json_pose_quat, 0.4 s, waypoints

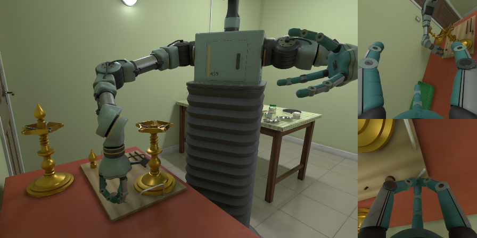R 547 -214 55, 0 0 -100, 98 20 0, 1, tips 0 -10 145, 7 4 145, -6 4 145. L 412 225 452, 25 -96 -10, -88 -18 -43, 142, tips 0 82 147, 71 -41 147, -71 -41 147. Base. Camera 974 185 459, -88 -40 -25, -41 91 1
{"right": {"position": [0.547, -0.214, 0.055], "rotation": [0.003, 0.632, 0.775, 0.000], "gripper": 0.001, "thumb": [0.000, -0.010, 0.145], "index": [0.007, 0.004, 0.145], "middle": [-0.006, 0.004, 0.145]}, "left": {"position": [0.412, 0.225, 0.452], "rotation": [0.282, 0.472, -0.574, 0.607], "gripper": 0.142, "thumb": [0.000, 0.082, 0.147], "index": [0.071, -0.041, 0.147], "middle": [-0.071, -0.041, 0.147]}, "base": [0.000, 0.000, 0.000]}

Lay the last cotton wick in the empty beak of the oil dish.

{"right": {"position": [0.512, -0.176, 0.218], "rotation": [0.030, 0.764, 0.644, 0.013], "gripper": 0.000, "thumb": [0.000, -0.008, 0.144], "index": [0.003, 0.002, 0.143], "middle": [-0.003, 0.002, 0.143]}, "left": {"position": [0.411, 0.225, 0.452], "rotation": [0.281, 0.471, -0.575, 0.607]}}
